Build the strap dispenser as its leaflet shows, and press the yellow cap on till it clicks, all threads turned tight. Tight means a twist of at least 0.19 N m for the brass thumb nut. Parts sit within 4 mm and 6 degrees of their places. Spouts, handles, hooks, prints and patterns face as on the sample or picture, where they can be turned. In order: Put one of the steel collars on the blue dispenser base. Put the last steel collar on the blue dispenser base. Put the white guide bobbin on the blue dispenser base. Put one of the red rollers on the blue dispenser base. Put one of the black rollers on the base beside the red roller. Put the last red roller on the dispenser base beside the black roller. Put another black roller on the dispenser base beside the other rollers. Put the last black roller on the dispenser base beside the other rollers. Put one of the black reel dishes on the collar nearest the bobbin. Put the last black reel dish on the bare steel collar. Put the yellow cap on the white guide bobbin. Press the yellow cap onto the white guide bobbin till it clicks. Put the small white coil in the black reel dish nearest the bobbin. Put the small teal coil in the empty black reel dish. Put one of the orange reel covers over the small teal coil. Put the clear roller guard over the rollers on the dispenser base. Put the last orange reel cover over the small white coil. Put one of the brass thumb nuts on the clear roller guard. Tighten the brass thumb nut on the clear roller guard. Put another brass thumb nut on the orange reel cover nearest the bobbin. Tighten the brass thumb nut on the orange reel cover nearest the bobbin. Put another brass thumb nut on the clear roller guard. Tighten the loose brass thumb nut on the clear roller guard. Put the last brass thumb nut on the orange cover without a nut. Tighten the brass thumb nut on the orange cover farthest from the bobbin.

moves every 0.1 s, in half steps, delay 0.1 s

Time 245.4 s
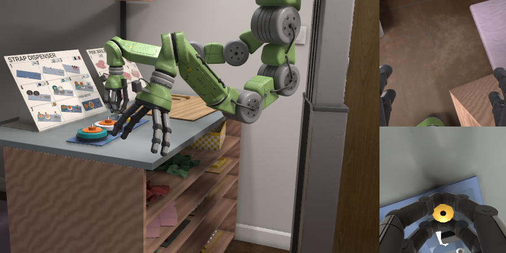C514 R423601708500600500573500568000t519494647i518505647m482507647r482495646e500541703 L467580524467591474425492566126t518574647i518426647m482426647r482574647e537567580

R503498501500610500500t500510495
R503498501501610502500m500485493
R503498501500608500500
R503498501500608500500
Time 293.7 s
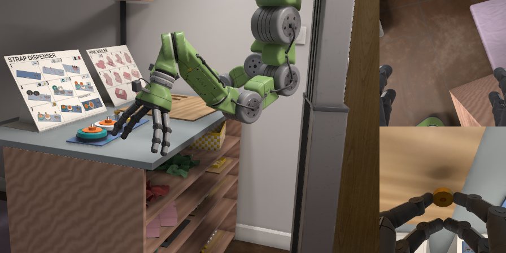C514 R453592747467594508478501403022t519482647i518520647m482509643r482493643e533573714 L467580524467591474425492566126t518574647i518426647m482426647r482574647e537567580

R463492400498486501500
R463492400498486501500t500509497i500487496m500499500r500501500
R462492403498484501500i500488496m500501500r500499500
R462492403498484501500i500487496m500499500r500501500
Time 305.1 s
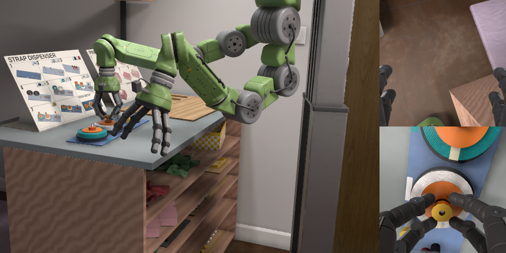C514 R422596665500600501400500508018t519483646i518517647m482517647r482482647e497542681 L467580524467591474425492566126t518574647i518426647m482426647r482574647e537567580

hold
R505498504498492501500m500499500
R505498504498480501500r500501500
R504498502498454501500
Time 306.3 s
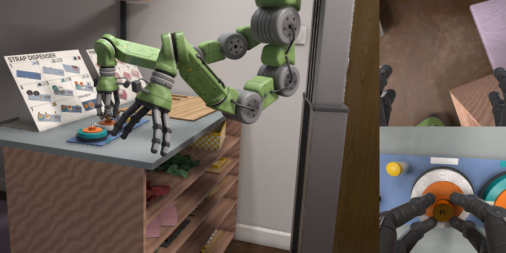C514 R422596665500600499496499400017t518483647i518517647m482516647r482483646e497541682 L467580524467591474425492566126t518574647i518426647m482426647r482574647e537567580

R504498502500390500500
R504498502500390500500
R504498502500390500500
R504498502500390500500
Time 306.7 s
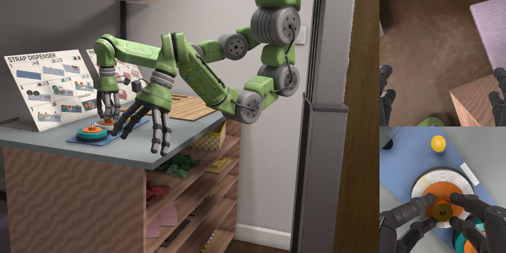C514 R422596665501600500572499431017t518483647i518517647m482516647r482483646e497540682 L467580524467591474425492566126t518574647i518426647m482426647r482574647e537567580

R504498502500392500500
R504498502498390501500
R503498501498390501500e501496502
R504498502500390500500
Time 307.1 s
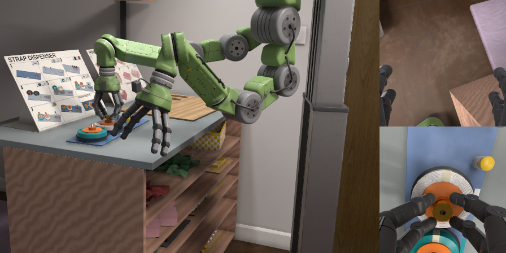C514 R422596665501600500600499507017t518483647i518517647m482516647r482483646e497538682 L467580524467591474425492566126t518574647i518426647m482426647r482574647e537567580

R504498502500390500500
R504498502500392500500
R504498502501392502500
R503498501498390501500
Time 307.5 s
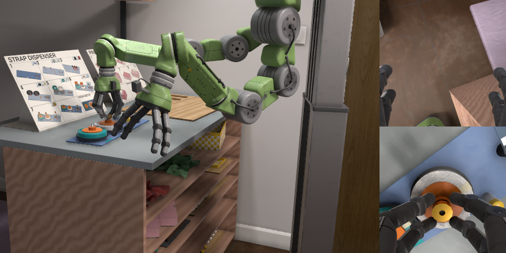C514 R422596665500600501563499578017t518483647i518517647m482516647r482483646e497536681 L467580524467591474425492566126t518574647i518426647m482426647r482574647e537567580

R504498502500390500500
R502496503500390500500
R504498502500390500500
R504498502498390501500t500505500i500495500m500494500r500505500e501492502
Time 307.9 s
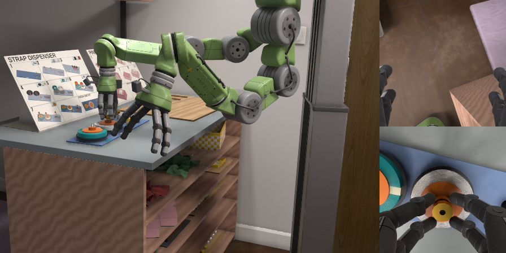C514 R422596665500600501484499599017t518483647i518517647m482516647r482483646e498533681 L467580524467591474425492566126t518574647i518426647m482426647r482574647e537567580

R504500502500390500500
R502498503500416500500t500505500i500495500m500494500r500505500
R504498502500460500500t500505500i500495500m500494500r500505500
R503498501498516501500t500505500i500495500m500494500r500505500
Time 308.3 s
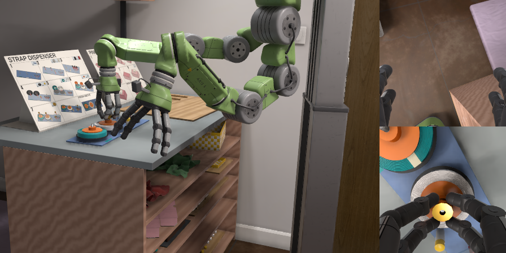C514 R422596665500600501431499573005t518490647i518511647m482510647r482489647e498531681 L467580524467591474425492566126t518574647i518426647m482426647r482574647e537567580

R503498501498570501500t500505500i500495500m500494500r500505500
R504498502500600500500t500505500i500494500r500505500
R504498502500608500500t500503498i500496498m500494497r500504498
R504498502500610500500t500506496i500492495m500489494r500508495
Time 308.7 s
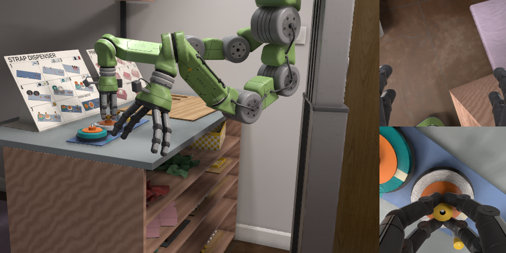C514 R422596665500600501490499599000t519493647i518507647m482507648r482493647e498534681 L467580524467591474425492566126t518574647i518426647m482426647r482574647e537567580

R504498502500610500500t500509495i500488493m500485492r500512493
R504498502500610500500i500487494r500513494
R504496502500610500500r500512495
R504496502500610500500
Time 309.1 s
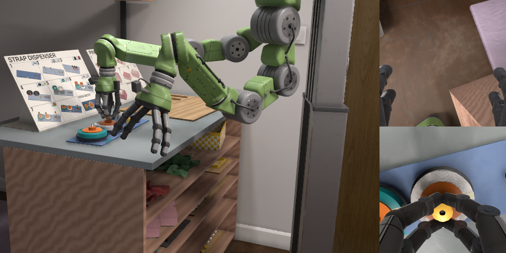C514 R422597665501600501567499575000t519494646i518506646m482505647r482494646e497537681 L467580524467591474425492566126t518574647i518426647m482426647r482574647e537567580

R502498503500610500500
R501498502500610500500
R504496502501610502500
R504498502501612502500
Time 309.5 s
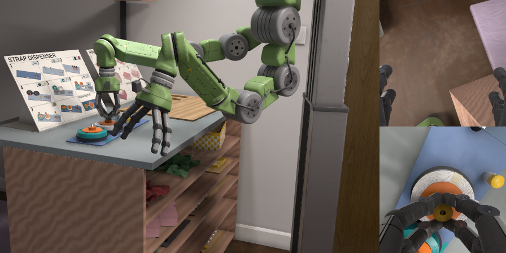C514 R422597665501600500600499500000t519494646i518506646m482505647r482494646e497539681 L467580524467591474425492566126t518574647i518426647m482426647r482574647e537567580

R502498503500610500500
R502498503500610500500
R502498503500610500500
R504498502500610500500
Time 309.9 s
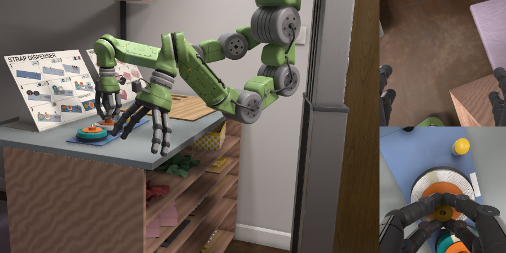C514 R422597665501600500567500426000t519494646i518506646m482506647r482494646e497541681 L467580524467591474425492566126t518574647i518426647m482426647r482574647e537567580

R504498502498610501500
R504498502498610501500
R504496502500610500500
R504498502500610500500
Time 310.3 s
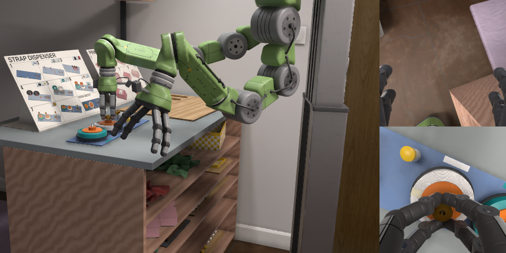C514 R422597665500600500490500400000t519494646i518506646m482506647r482494646e497542682 L467580524467591474425492566126t518574647i518426647m482426647r482574647e537567580

R504498502500610500500
R504498502500610500500
R504498502500610500500
R504498502498610501500
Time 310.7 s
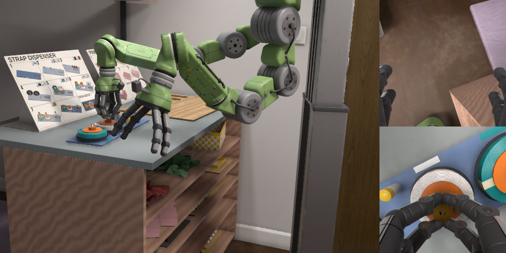C514 R422597665500600500420500440000t519494646i518506646m482506647r482494646e497543681 L467580524467591474425492566126t518574647i518426647m482426647r482574647e537567580

R504498502498610501500
R504498502500594500500t499507497i500491495m500488494r500510495
R504498502500564500500t499500499i500499498m500497497r500502498
R504498502500534500500t499492500i500508500m500507499r500493500
